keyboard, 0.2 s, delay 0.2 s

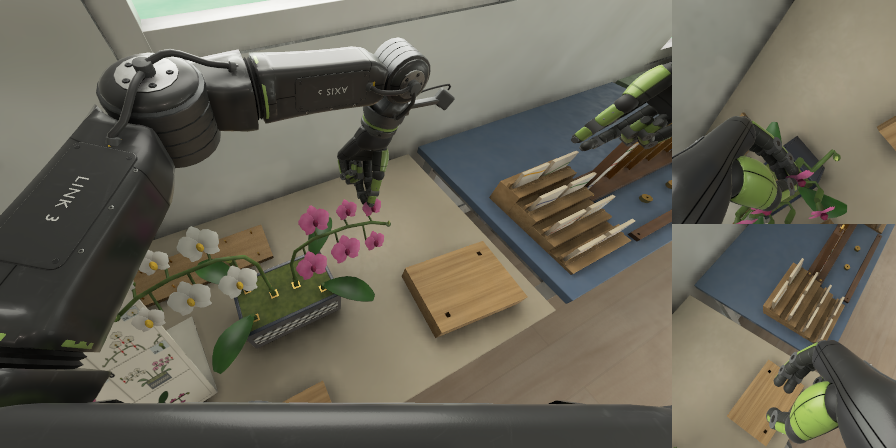R 365 249 336, -55 83 -1, 74 50 44, 25, tips 15 27 124, 23 67 125, 6 67 125, -10 40 66, -21 39 60. L 62 399 349, 1 79 -61, 39 -57 -72, 0, tips 14 -35 125, 23 -48 123, 7 -47 123, -10 -42 57, -22 -42 52. Base. Head 0 54. Camera 685, 0 81 58, 100 0 0

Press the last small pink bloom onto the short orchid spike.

L> r5
